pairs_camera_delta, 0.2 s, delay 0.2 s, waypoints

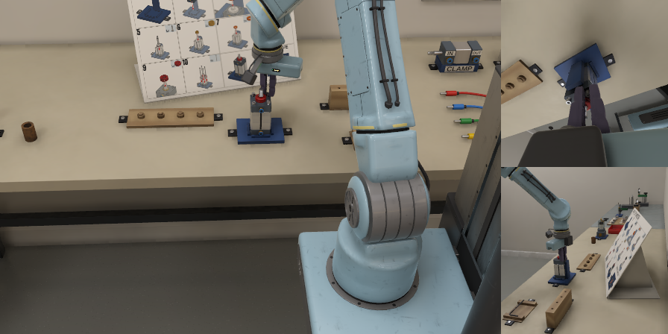R 36 -178 1412, -1 75 66, 97 16 -17, 7. Camera 901, 1 -75 -66

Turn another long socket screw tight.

position x=+5 y=-1 z=-1 rotation rx=-0.5 ry=+40.2 rz=+34.8 grip=-7
